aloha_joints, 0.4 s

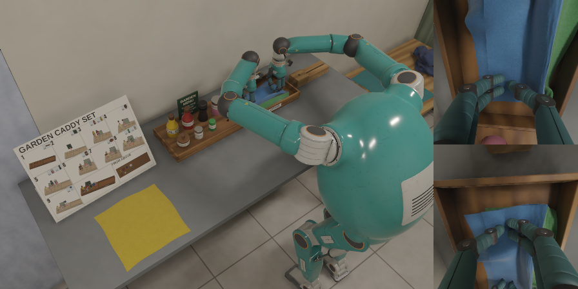R joints 101 41 -70 78 -97 88 58, 578 -75 853, 5 1 -100, -100 -1 -5, 4, tips 0 -11 146, 12 10 147, -12 10 147. L joints 102 43 -73 79 -95 86 -122, 582 86 853, 6 0 -100, -100 0 -6, 4, tips 0 11 146, 12 -10 146, -12 -10 146. Torso joints 415. Base. Camera -451 974 2074, 55 -39 -74, -58 -81 0
[1.785, 0.747, -1.274, 1.377, -1.659, 1.495, -2.124, 0.03, 0.000, 0.011, 0.146, 0.012, -0.010, 0.146, -0.012, -0.010, 0.146, 1.759, 0.717, -1.219, 1.370, -1.689, 1.532, 1.012, 0.03, 0.000, -0.011, 0.146, 0.012, 0.010, 0.147, -0.012, 0.010, 0.147, 0.415, 0.000, 0.000, 0.000]

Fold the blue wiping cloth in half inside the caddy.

[1.787, 0.737, -1.275, 1.350, -1.660, 1.493, -2.141, 0.03, 0.000, 0.010, 0.146, 0.012, -0.010, 0.147, -0.012, -0.010, 0.147, 1.753, 0.727, -1.218, 1.400, -1.691, 1.532, 1.031, 0.03, 0.000, -0.011, 0.146, 0.012, 0.009, 0.147, -0.012, 0.010, 0.147, 0.415, 0.000, 0.000, 0.000]
